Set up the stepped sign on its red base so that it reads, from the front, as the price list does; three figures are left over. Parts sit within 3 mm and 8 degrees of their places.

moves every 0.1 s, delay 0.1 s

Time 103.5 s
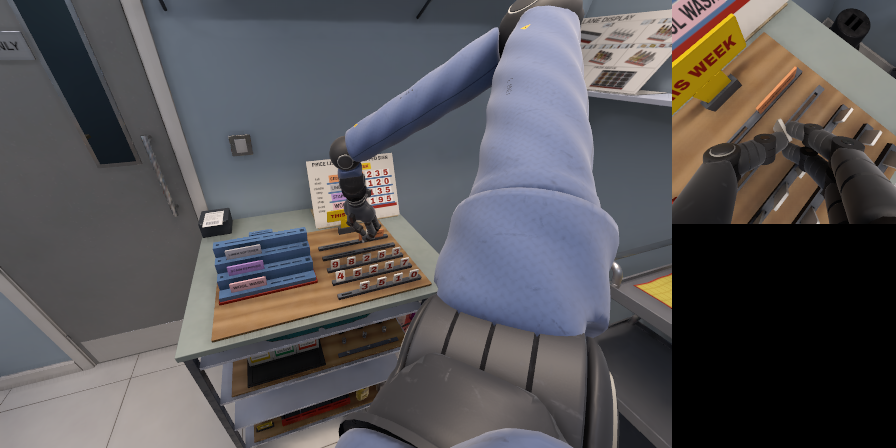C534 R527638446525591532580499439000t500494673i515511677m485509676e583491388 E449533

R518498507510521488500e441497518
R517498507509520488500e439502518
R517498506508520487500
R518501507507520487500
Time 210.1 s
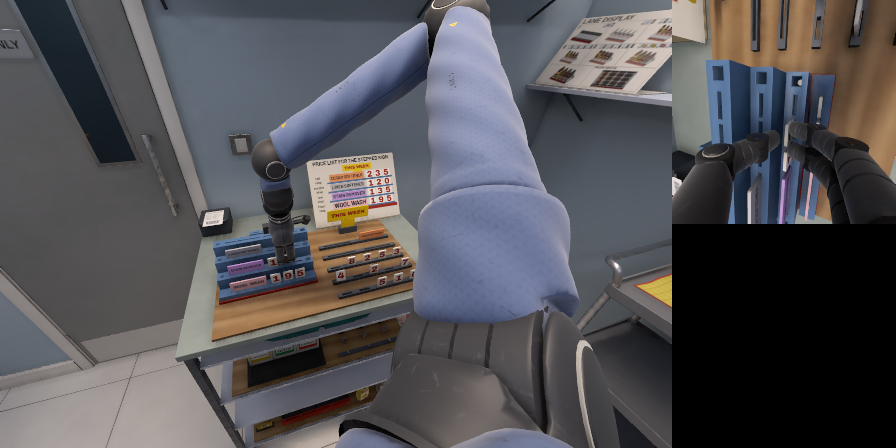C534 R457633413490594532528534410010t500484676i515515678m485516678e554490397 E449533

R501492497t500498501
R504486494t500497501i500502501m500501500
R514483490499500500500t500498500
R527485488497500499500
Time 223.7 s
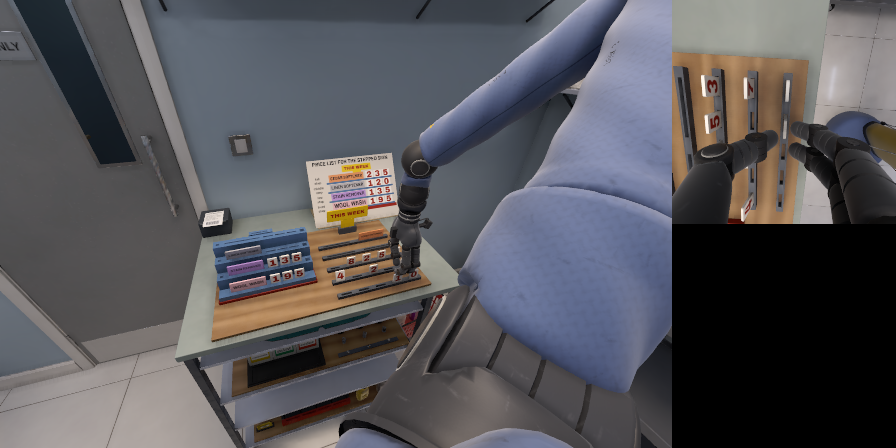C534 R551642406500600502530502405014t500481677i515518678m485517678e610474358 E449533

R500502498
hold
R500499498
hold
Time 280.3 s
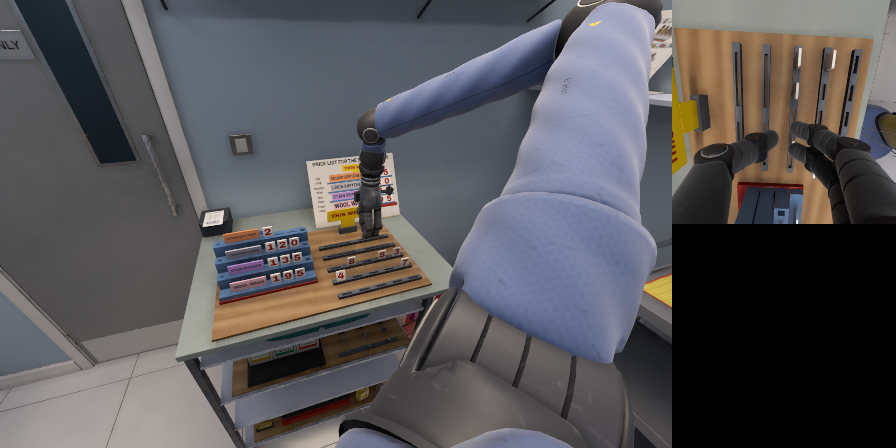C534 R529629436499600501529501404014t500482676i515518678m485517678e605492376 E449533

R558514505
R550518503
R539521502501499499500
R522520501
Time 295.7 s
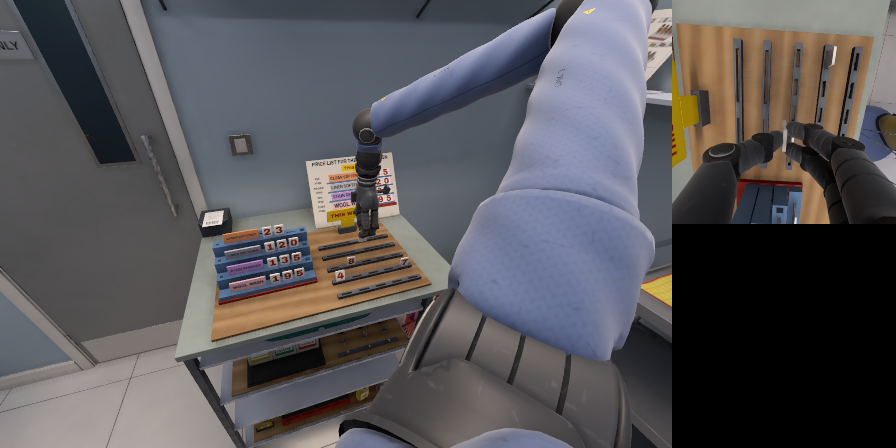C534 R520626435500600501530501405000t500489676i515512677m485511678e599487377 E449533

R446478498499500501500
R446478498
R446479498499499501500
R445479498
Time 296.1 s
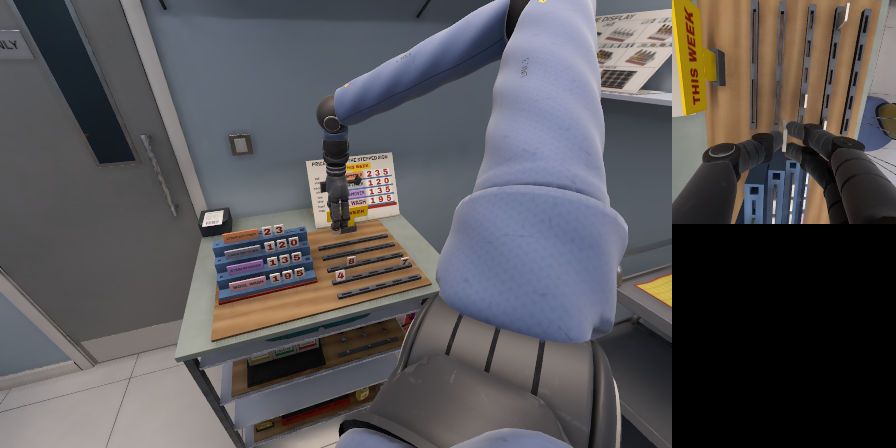C534 R497618434501600500531500405000t500489676i515512677m485511678e582483383 E449533

R446479498
R448480498
R452483498499499501500
R462494499
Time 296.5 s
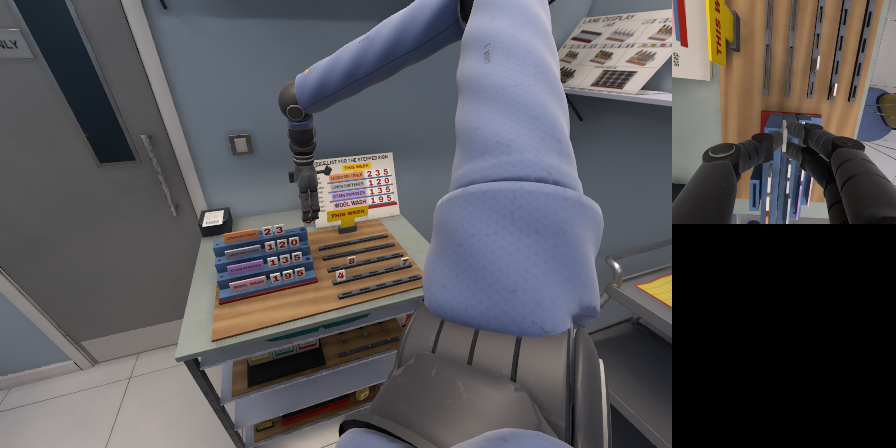C534 R473610434501600499531499405000t500489676i515512677m485511678e562476386 E449533

R474506499
R488513499
R496512499
R500507498
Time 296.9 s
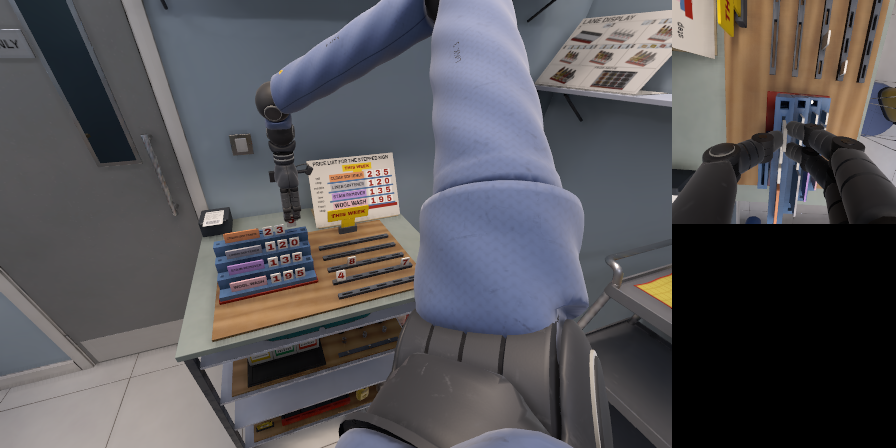C534 R461611434501600498532498405000t500489676i515512677m485511678e551476389 E449533

R501502498
hold
hold
R500499499
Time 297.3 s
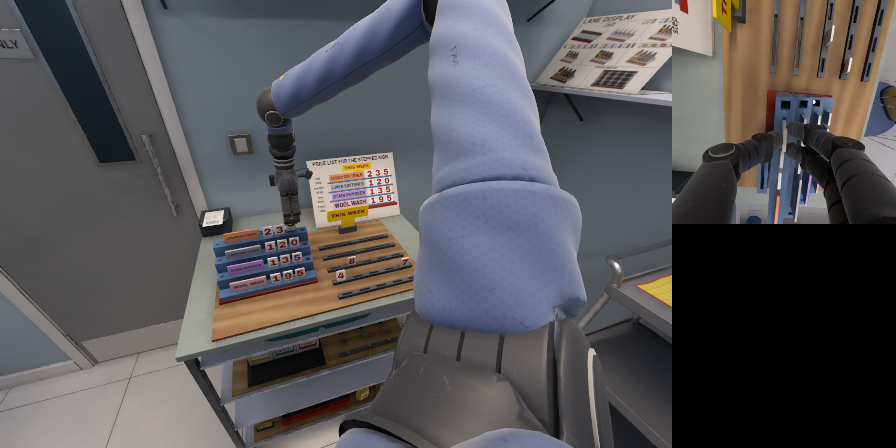C534 R461614434500600498532498405000t500489676i515512677m485511678e550477389 E449533

hold
hold
hold
R501499498
R501501498500501499500
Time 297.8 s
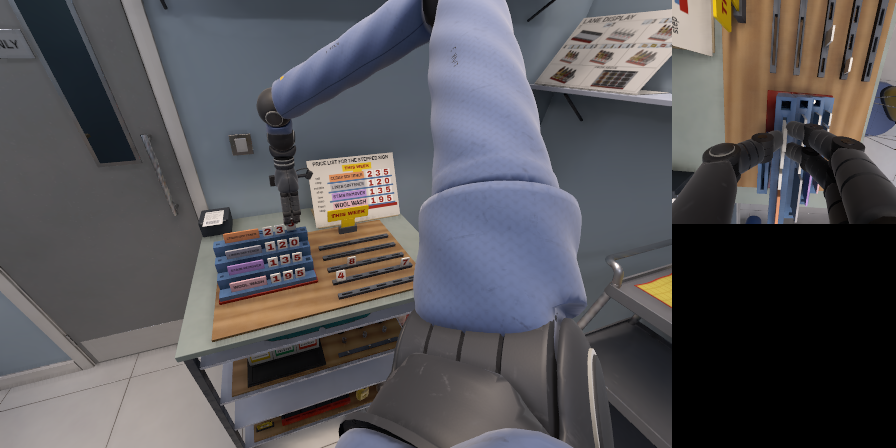C534 R461614434500600498532498405000t500489676i515512677m485511678e550477390 E449533

R500502499500502499500
R500503499499502499500
R501503499
R500503499
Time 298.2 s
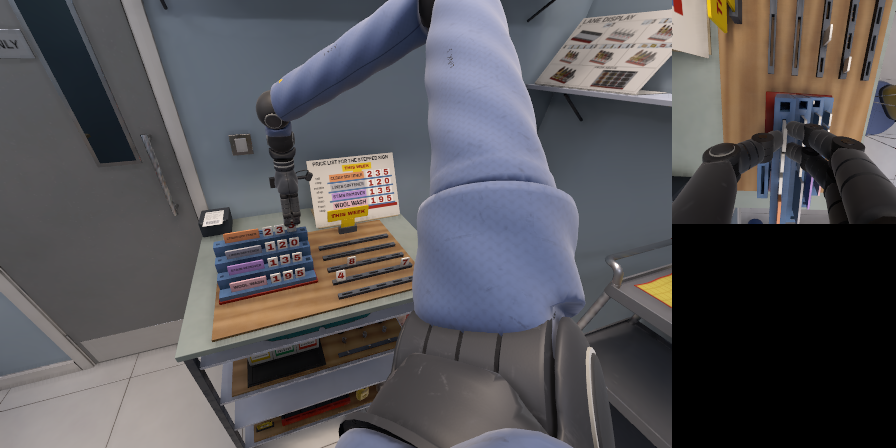C534 R461616434501600497530497405000t500489676i515512677m485511678e549478390 E449533

R500503499
R500504498
R500503498
R500502499
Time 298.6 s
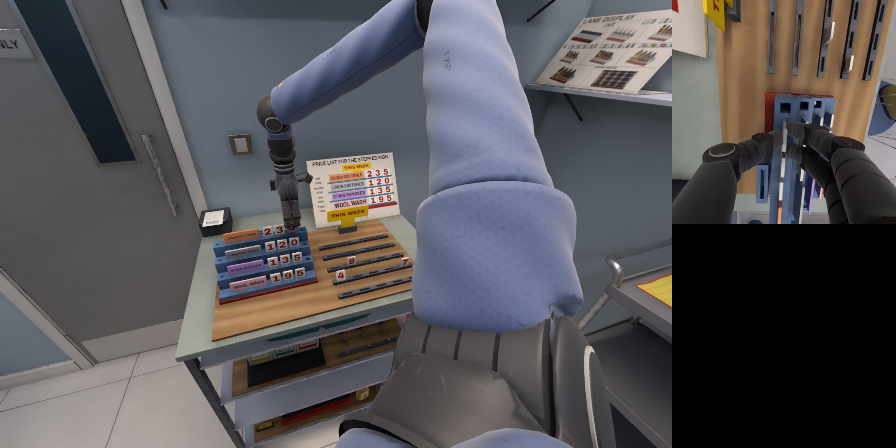C534 R461618434501600497530497405000t500489676i515512677m485512678e548479391 E449533

R500501499
hold
hold
Rt500505498i500496499m500496499
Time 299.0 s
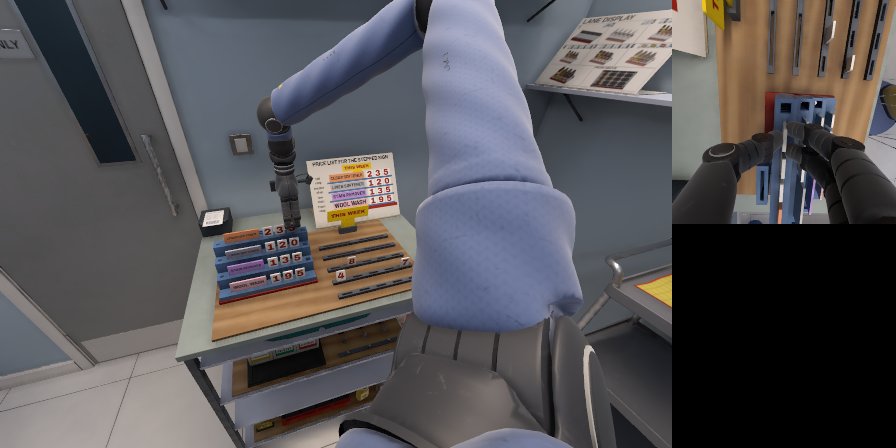C534 R461618434501600497530497405000t500489676i515512677m485512678e548479391 E449533

Rt500501500i500499500m500499500
Rt500498500i500502500m500501500
Rt500497500i500503500m500503500
Rt500496500i500504500m500504500
Ri500504500m500504500
Rt500496500i500502500
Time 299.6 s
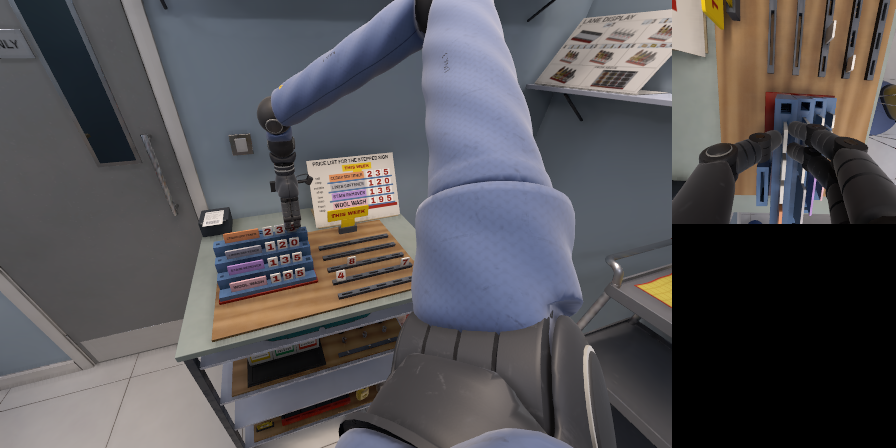C534 R461619434501600497530497405007t500485676i515515678m485515678e548480391 E449533

Rt500497500i500501500
hold
Ri500501500
R500494498t500499500
R501487498
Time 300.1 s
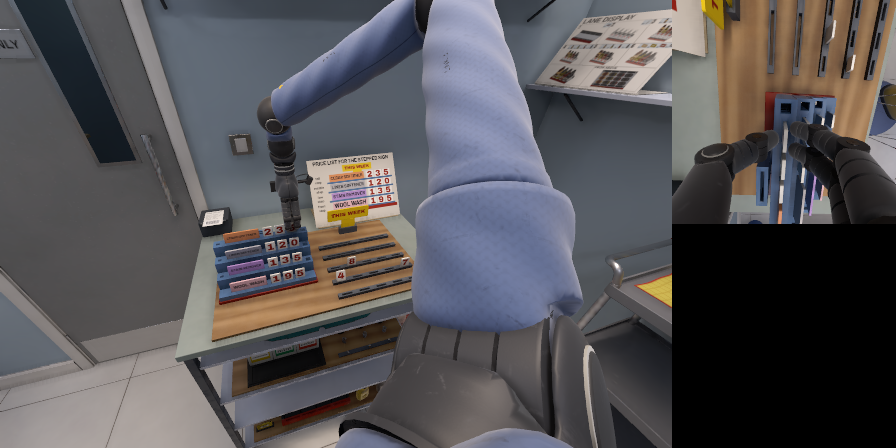C534 R461619434501600497530497405013t500482676i515517678m485517678e548480391 E449533

R504478501
R509470505
R519475514
R532488524501500500500
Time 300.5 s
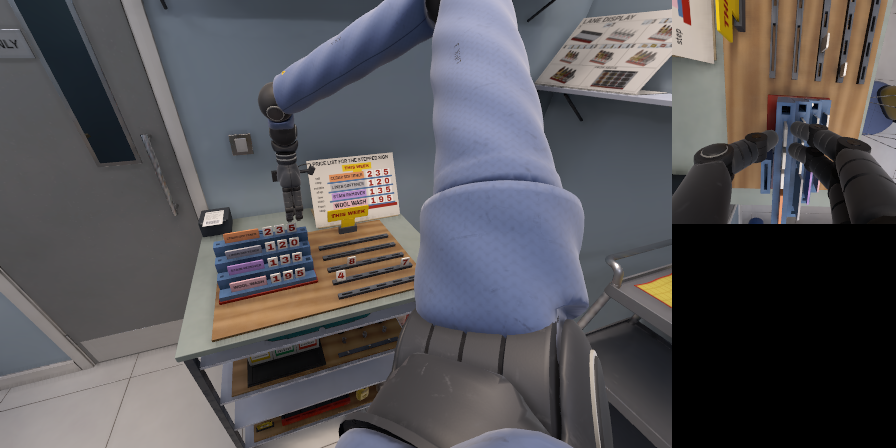C534 R464609436501600497530497405014t500481676i515518678m485517678e551476388 E449533

R543501533
R548507537501500500500
R549508537502500499500
R550507537502500499500
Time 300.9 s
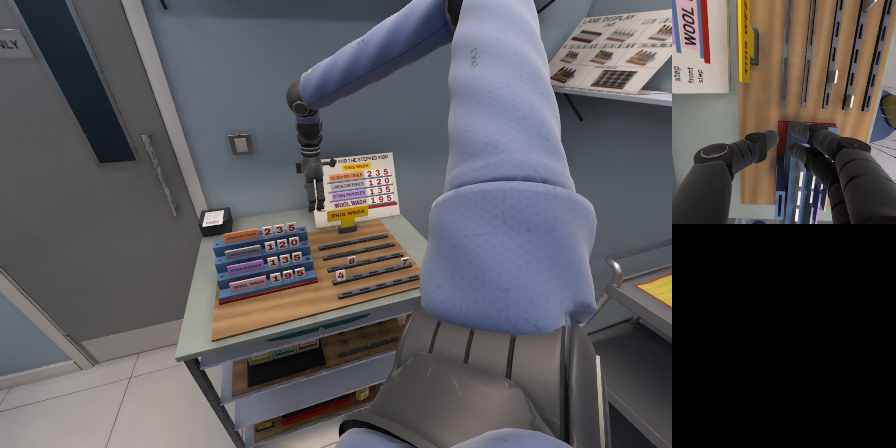C534 R482610451500600498530498405014t500481676i515518678m485517678e561478388 E449533

R549506537502500500500
R550507538502500500500
R551508538503500499500
R550508538
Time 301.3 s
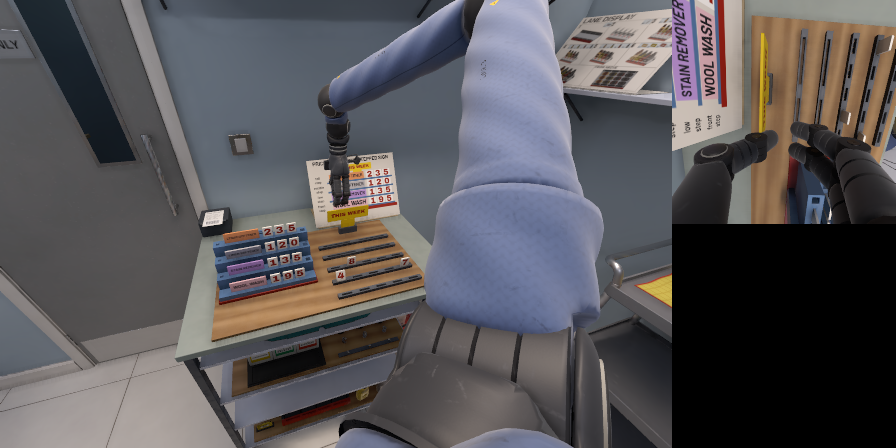C534 R504614468500600499530499405014t500481676i515518678m485517678e569482388 E449533

R545509535502500500500
R539514530502500500500
R528517521
R514517509
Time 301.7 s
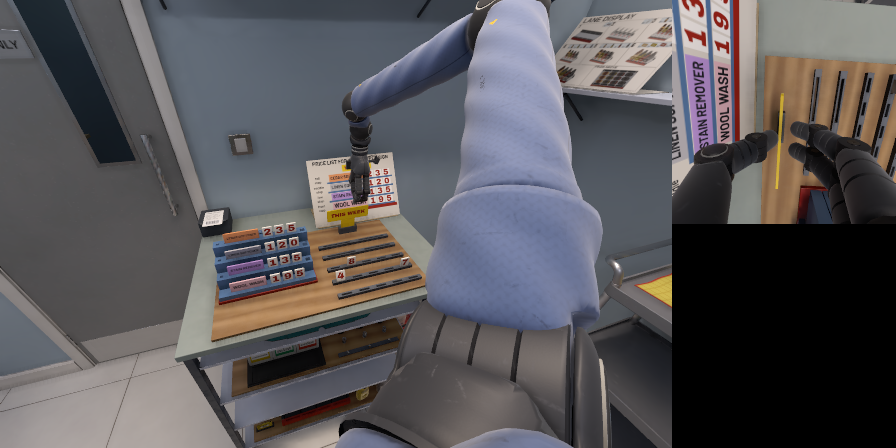C534 R522620482499600501530501405014t500481676i515518678m485517678e573488390 E449533

R503512501
R499505498
R499500498
R500499498
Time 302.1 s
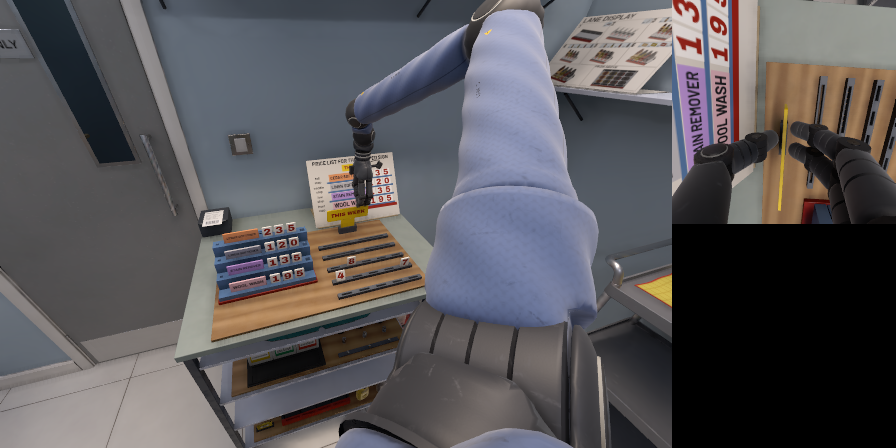C534 R524625484500600501530501405014t500481676i515518678m485517678e574491392 E449533

hold
hold
hold
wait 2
R499505498
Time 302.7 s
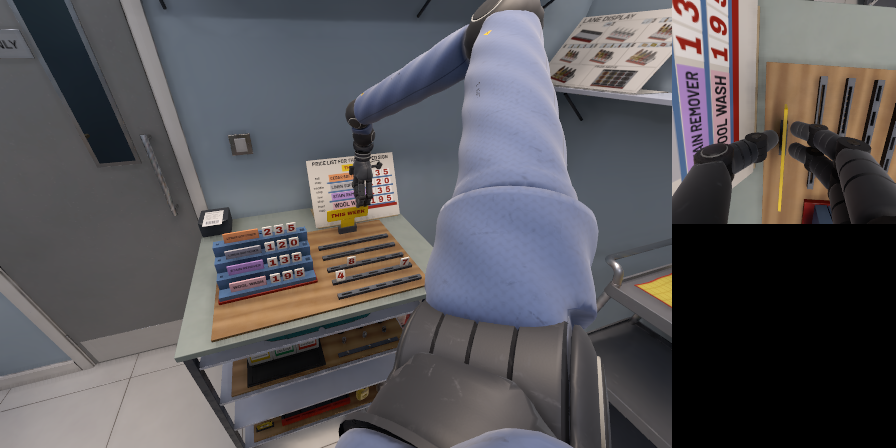C534 R524625484500600502530501405014t500481676i515518678m485517678e574492392 E449533

R498511497
R499513497
R500510498
R501506499t500504499i500497499m500497499
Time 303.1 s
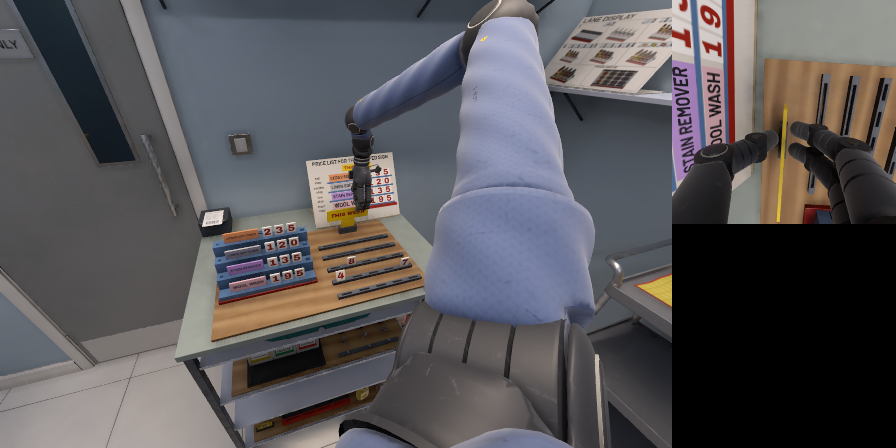C534 R523630484500600501530501405014t500481676i515518678m485517678e573494393 E449533

R500502499t500503500i500497500m500497500
R500500498t500504500i500496500m500496500
Rt500503501i500497501m500496501
Rt500504500i500496500m500496500
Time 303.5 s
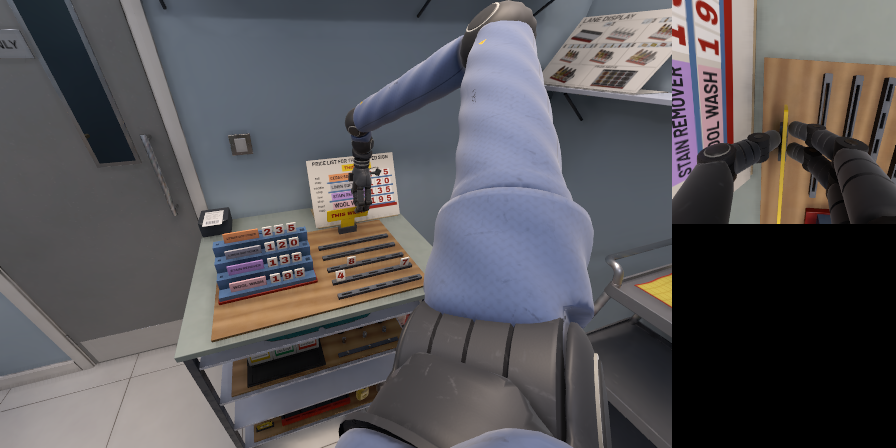C534 R523632484500600502530501405007t500485676i515514678m485514678e573495394 E449533

Rt500504500i500495500m500495500
Rt500502500i500495500m500498500
Rt500502499i500499499m500498499
Rt500512494i500492496m500491496
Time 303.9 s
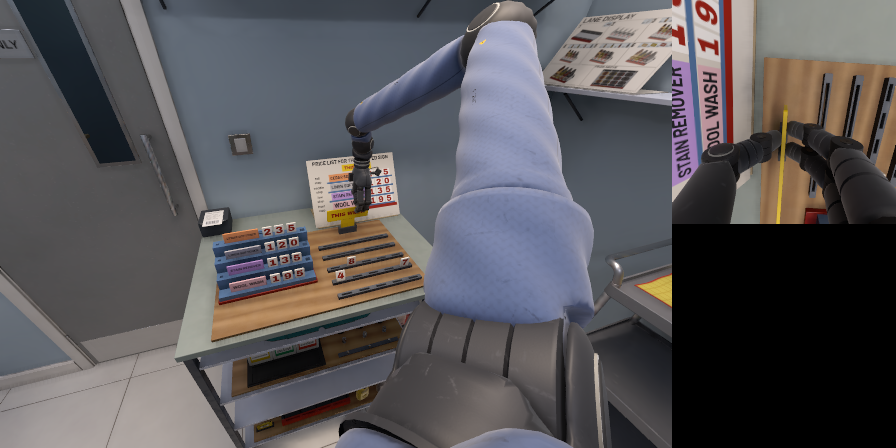C534 R523632484500600502530501405002t500486677i515511679m485511679e573495394 E449533

Rt500522489i500485493m500483492
Rt500527485i500480490m500479489
R500497498t500525486m500479490
R500491498
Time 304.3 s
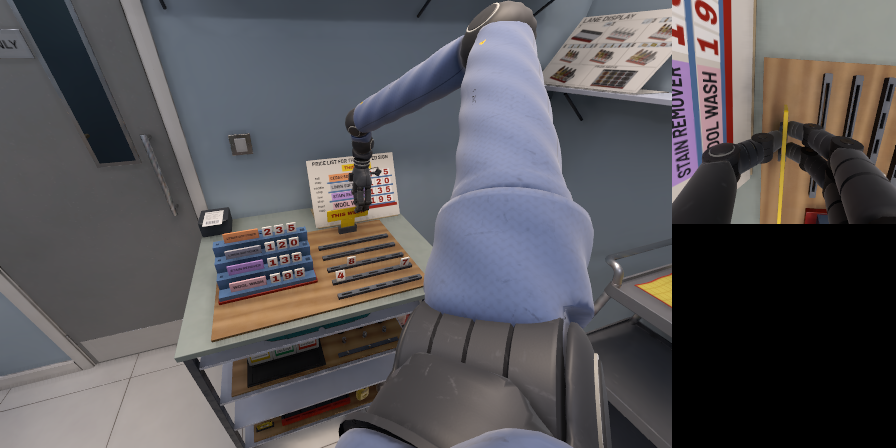C534 R523632484500600501530501405000t500489676i515510677m485510678e573495394 E449533

R500482498
R499468497
R495457495
R484457488
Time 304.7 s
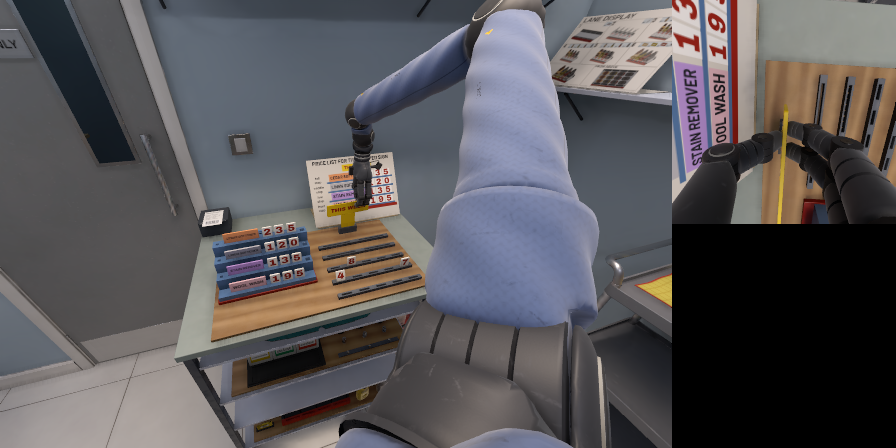C534 R523623483500600502530502405000t500489675i515510677m485510678e574491391 E449533

R471465481
R460473475499500500500
R453479471498500500500
R450482469
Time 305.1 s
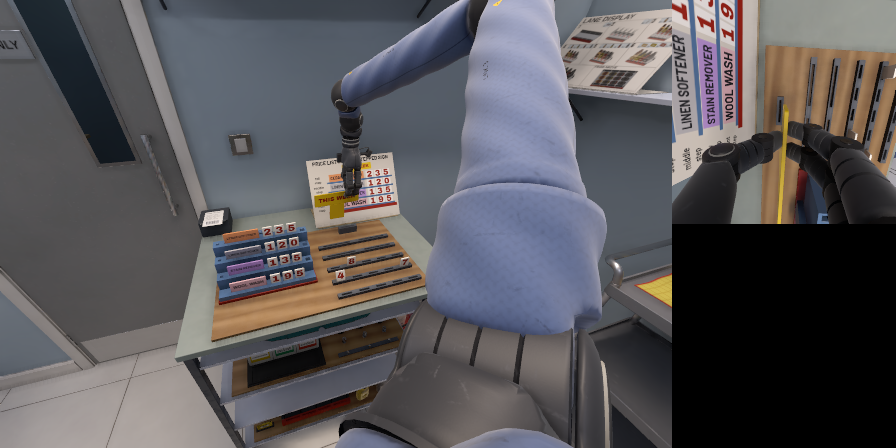C534 R509610475500600502530502405000t500489675i515510677m485510678e571482387 E449533

R450482468498500500500
R450480469
R450480469499500500500
R450481468499500500500
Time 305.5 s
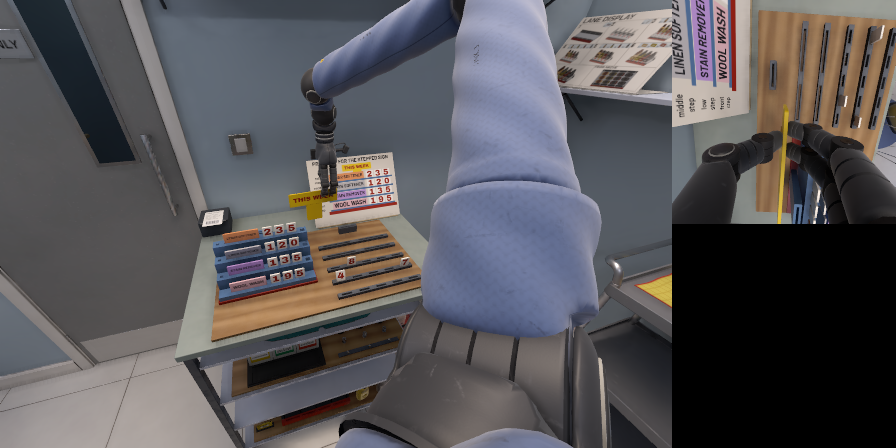C534 R488602462501600500530500404000t500489675i515510677m485510678e562476386 E449533

R450481469498500500500
R450481469
R450481469e478504507
R451482470e481509510
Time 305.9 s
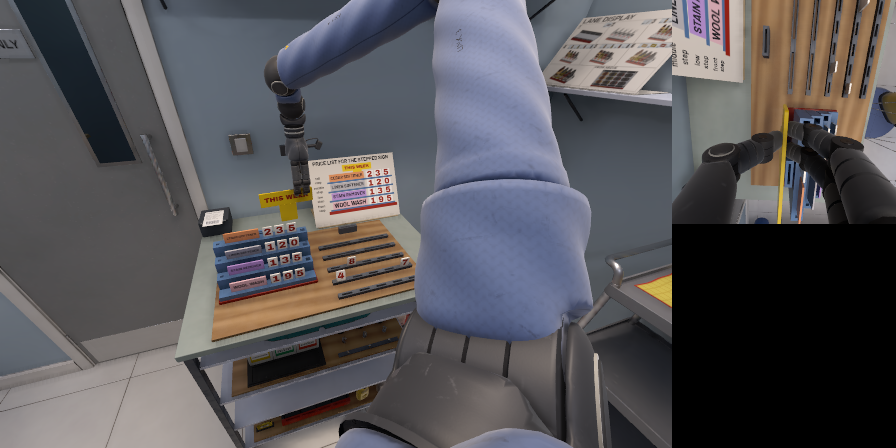C534 R466595449502600499530498405000t500489675i515510677m485510678e550470384 E449533

R455486472498500501500e480513512
R464495477e480512511
R475505483e483511510
R487511490
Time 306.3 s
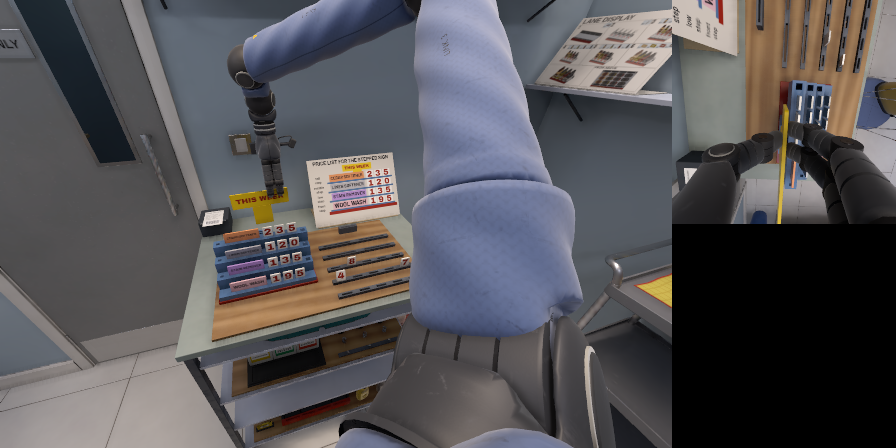C534 R449591439502600498530497405000t500489675i515510677m485510678e542473387 E449533

R496513496
R500508498
R501503498
hold
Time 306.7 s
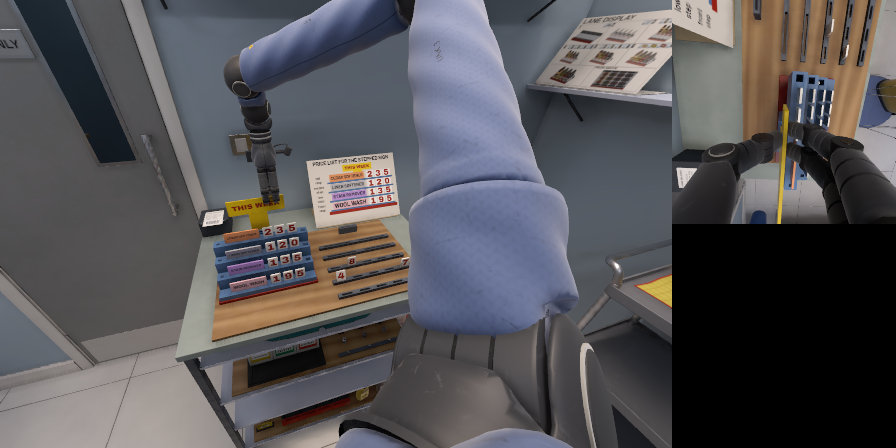C534 R446596437501600497530497405000t500489675i515510677m485510678e540476389 E449533

R500499498
hold
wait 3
R500500498499500500500
R500502498498500500500
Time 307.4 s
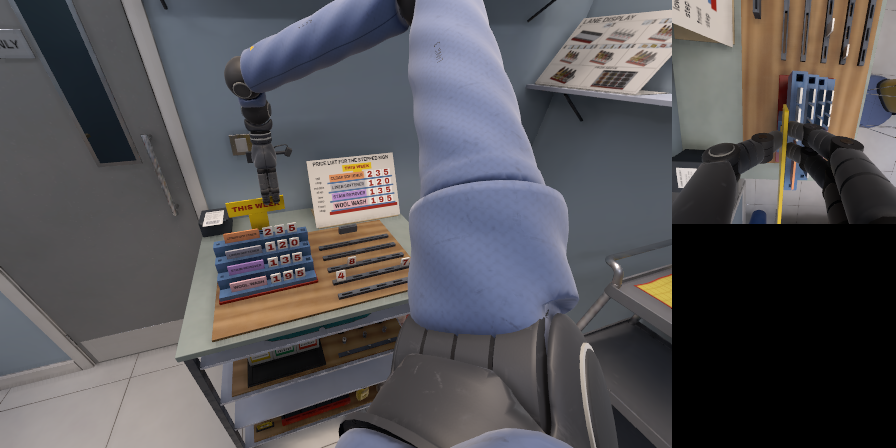C534 R446597437501600497530497405000t500489675i515510677m485510678e540476390 E449533

R501503499498499500500
R501503499498499500500
R500503499
R500503498
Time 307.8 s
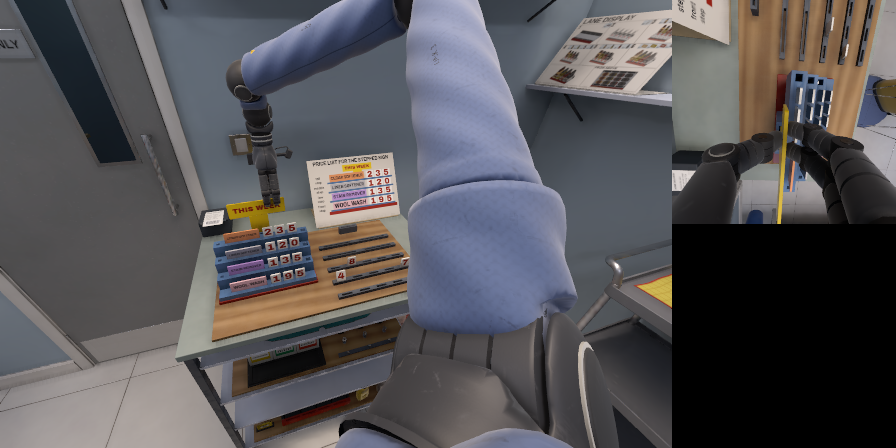C534 R446599437501600494531494405000t500489675i515510677m485510678e539477391 E449533

R500506498
R500498499
hold
hold
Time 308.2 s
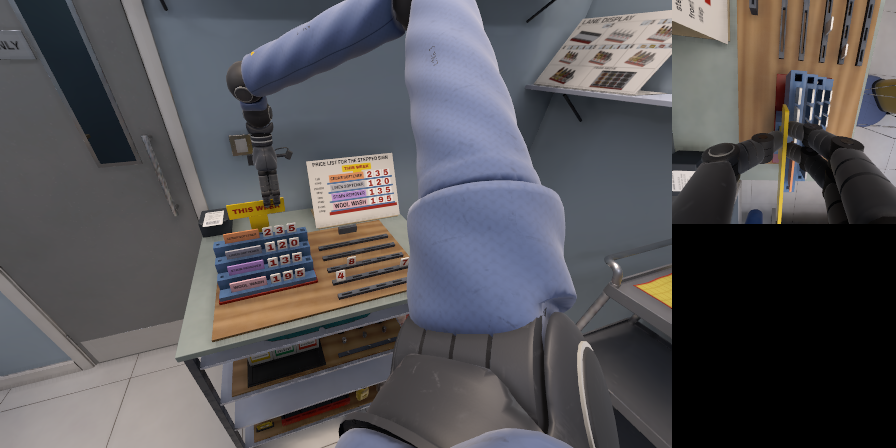C534 R446599438501600494531494405000t500490675i515510677m485510678e538477391 E449533

hold
hold
hold
R500498498
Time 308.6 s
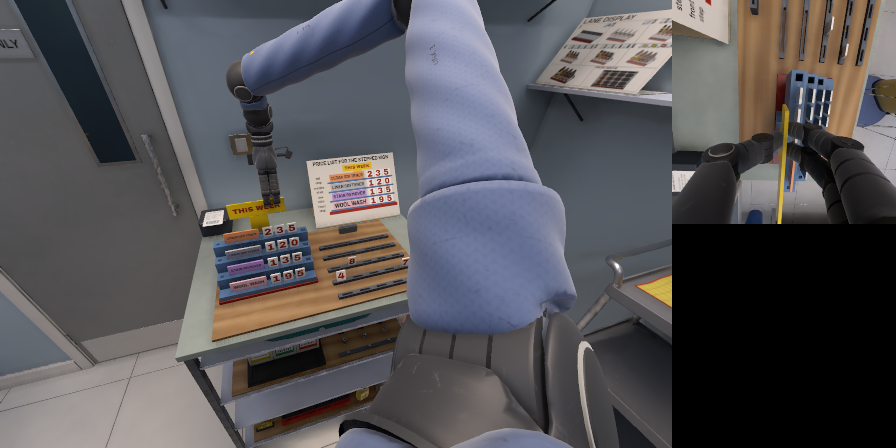C534 R446599437501600494531494405000t500490675i515510677m485510678e539477390 E449533

R500500498
R500502498
R500503498
R500503498
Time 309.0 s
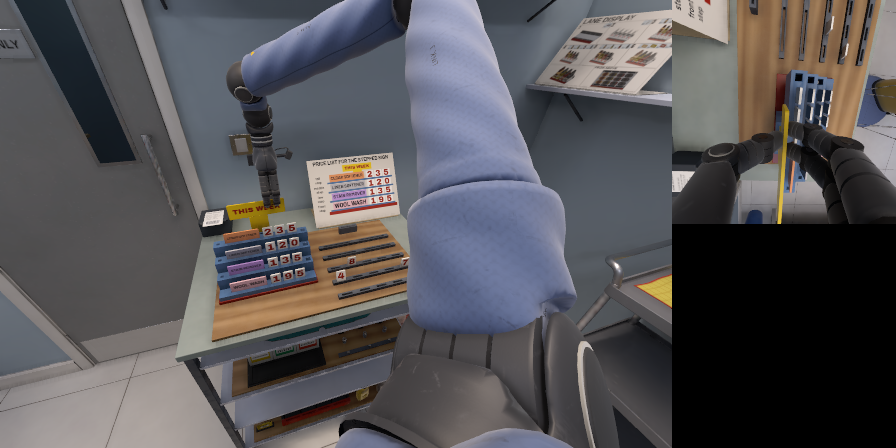C534 R446600437501600494531494405000t500490675i515510677m485510678e539477391 E449533

R501504499
R501504499
R500504498
R500504498
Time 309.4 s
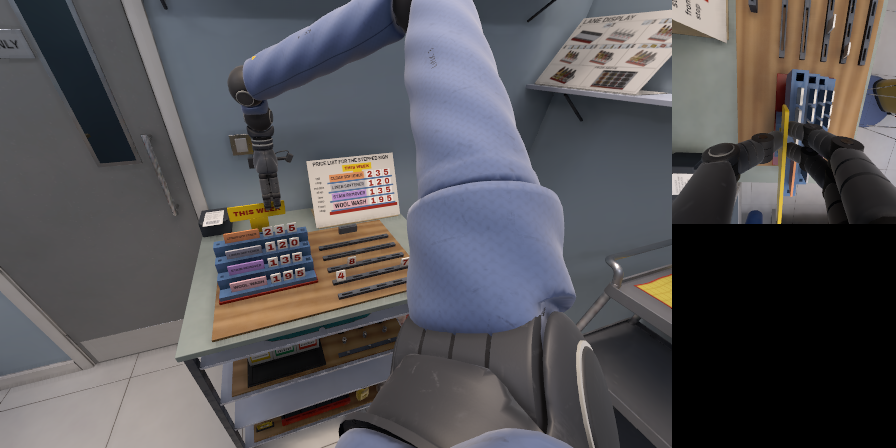C534 R446602437501600494531494405000t500490675i515511677m485510678e539478392 E449533

R500503498
R501503498
R501503498
R500503498
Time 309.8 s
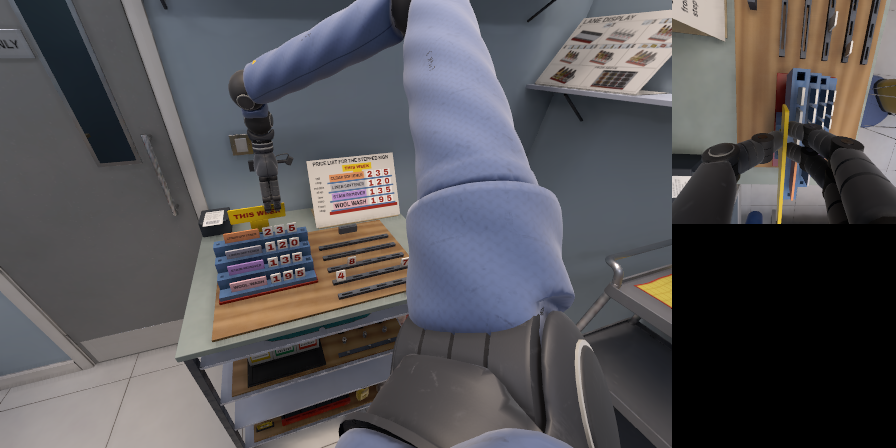C534 R446604437501600494531494405000t500490675i515511677m485510678e538479392 E449533

R500502498
R500501499
hold
hold
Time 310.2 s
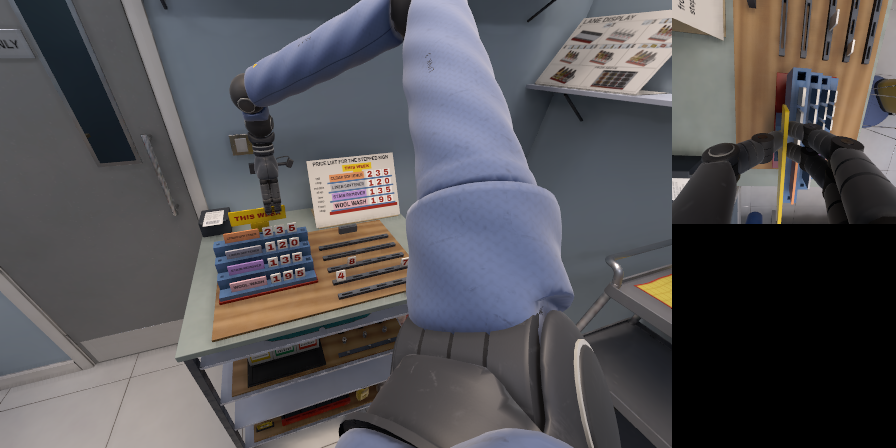C534 R446606437501600494531494405000t500490675i515511677m485510678e538480393 E449533

hold
Rt500514493i500489495m500488495
Rt500501500i500499500m500499500
Rt500499500i500501500m500501500
Rt500498500i500502500m500503500
R500499498t500497499i500503499m500503499
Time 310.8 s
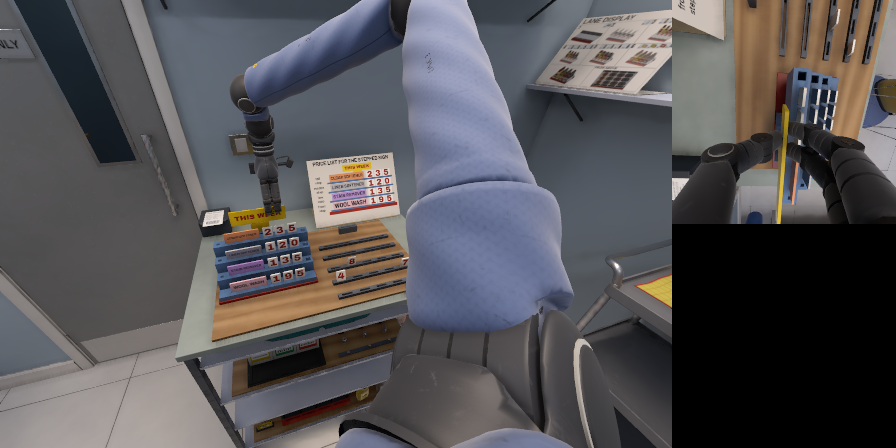C534 R446606437501600494531494405002t500488676i515512678m485512678e538480393 E449533

Ri500503500m500503500
Rt500497500i500503500
Rm500503500
R501495498t500497501i500502500
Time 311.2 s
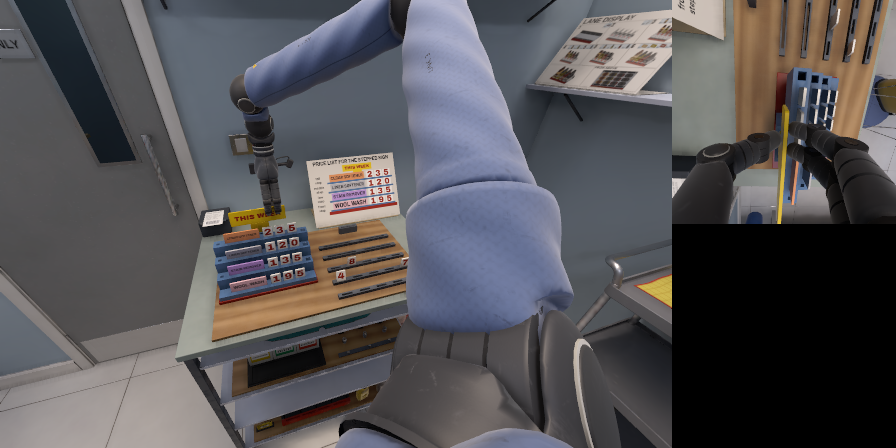C534 R446606437501600494531494405008t500485675i515515677m485515678e538480393 E449533

R501489498m500502500
R501481494t500491501i500508500m500508500
R503472487501500500500t500483501i500516501m500516501
R505467479502500500500t500482501i500518501m500518501
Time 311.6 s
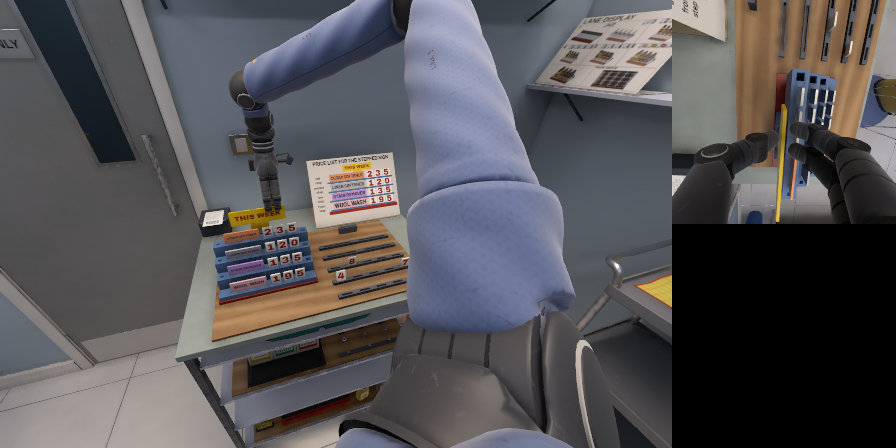C534 R446602437501600494531494405014t500481676i515518677m485518678e539478391 E449533

R506467472m500513500
R507470468502501500500t500494500
R508472468e520492491
R507472468501500500500
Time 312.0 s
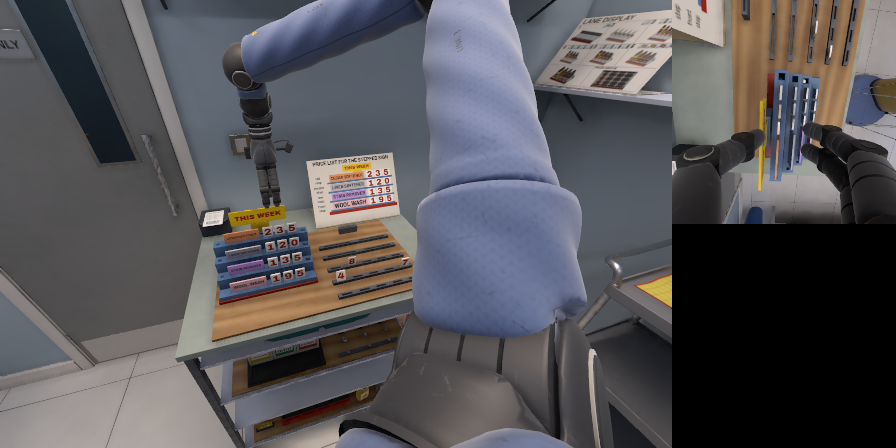C534 R449589426500600497530497405049t500464677i515535678m485535678e547471386 E449533

R507473468501500500500
R506476472501500500500
R505482480
R503489488
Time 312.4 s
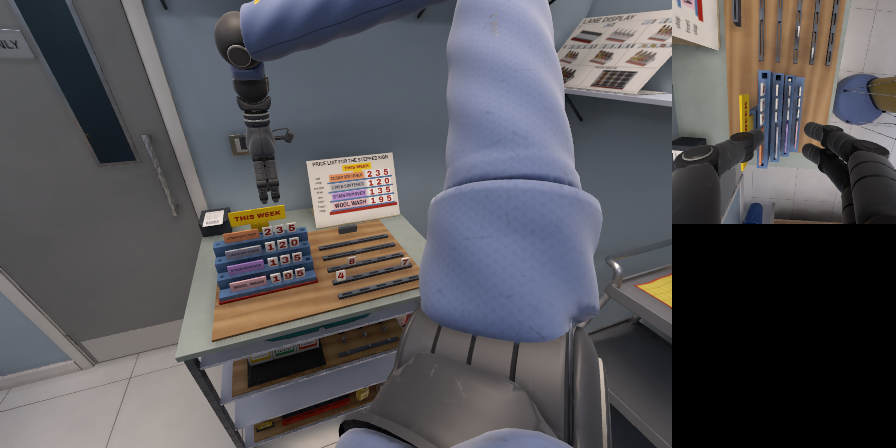C534 R452578414500600500530500405050t500463677i515536678m485536678e556467381 E449533

R501496495500500499500
hold
R500500498500500500500
R500499498
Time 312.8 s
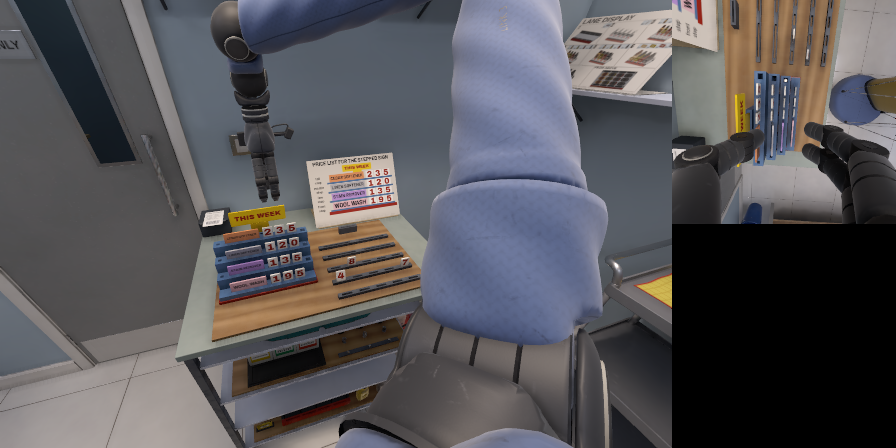C534 R453576412500600500530500405050t500463677i515536678m485536678e556465379 E449533

hold
hold
R497499498501500500500
R494501498503500501500t500505500i500495500m500496500
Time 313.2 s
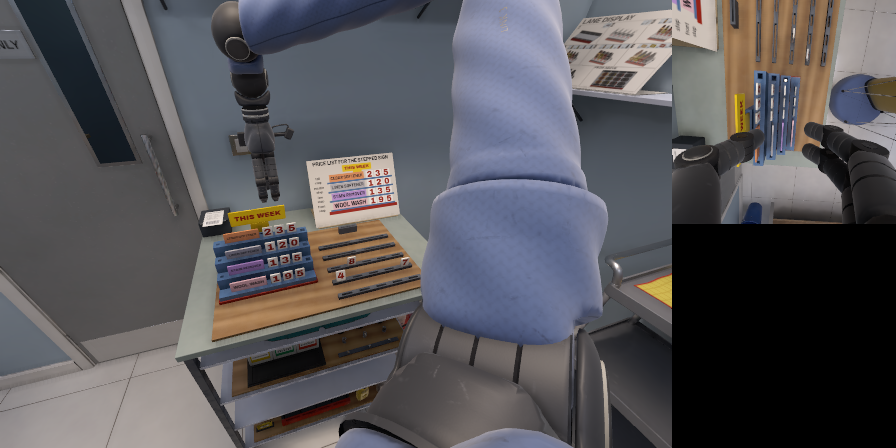C534 R453576411500600500530500405050t500463677i515536678m485536678e557466379 E449533

R489508497507500502500t500513500i500487500m500488500
R484516496511500504500
R477525496515500505500t500513500i500487500m500488500
R472532495518499506500t500506500i500494500m500489500
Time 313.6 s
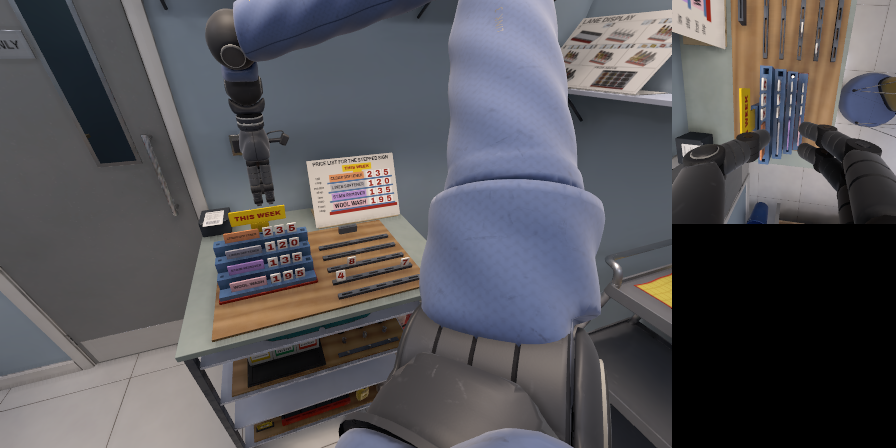C534 R448580411497599510530510405031t500473677i515526679m485527678e555466380 E449533

R468537495520499507500t500506500i500494500m500495500
R468540495520500507500i500496500m500495500
R476544496516500506500t500507498i500495498m500497499e460513514
R485546496511500505500t500501500i500498500m500498500e467522519
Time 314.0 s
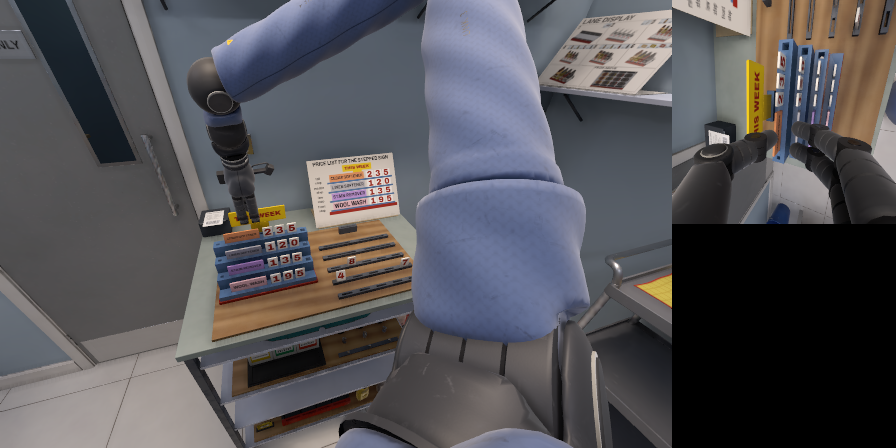C534 R435596411490593536528538412015t500481677i515518679m485518678e540466383 E449533

R494544497e482536527
R499538498502499502500e495546532
R501527499t500499500e502540527
R501516498e502527517
